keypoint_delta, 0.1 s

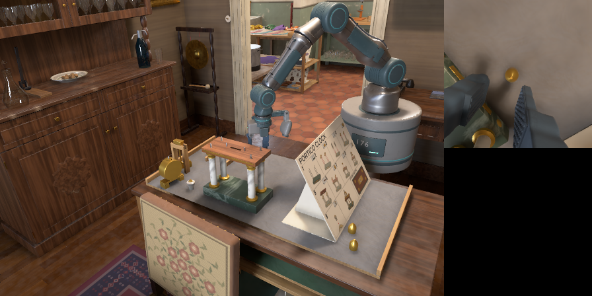R 129 661 1224, 0 100 1, 100 0 4, 34. Base. Camera 796, -3 45 89, 100 6 0

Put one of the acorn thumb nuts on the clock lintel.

R503539502501500492500499503 B500500500
